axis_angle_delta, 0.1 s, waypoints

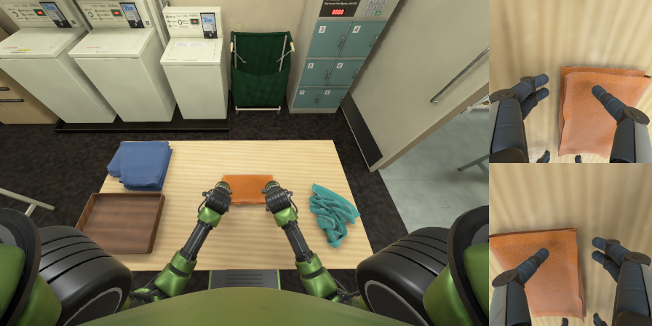R 418 -121 844, 7 0 -100, -100 3 -7, 65, tips 0 -42 146, 12 40 147, -12 40 147. L 416 94 843, 7 0 -100, 100 2 7, 65, tips 0 42 145, 12 -41 146, -12 -41 147. Base. Head 0 57. Camera 117 1 1656, 53 0 -85, 0 -100 0

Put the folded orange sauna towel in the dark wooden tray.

right position: 1.1 0.3 -0.7; rotation: 0.06 -0.93 0.36 0.8; gripper: 6.6; thumb: 0.0 0.0 0.0; index: 0.0 0.0 0.0; middle: 0.0 0.1 0.0
left position: 1.3 -0.2 -0.5; rotation: -0.01 -0.96 -0.28 0.8; gripper: 6.6; thumb: 0.0 0.1 0.0; index: 0.0 0.0 0.0; middle: 0.0 0.0 0.0
base: 0.1 0.0 0.0
head: 0.2 0.0
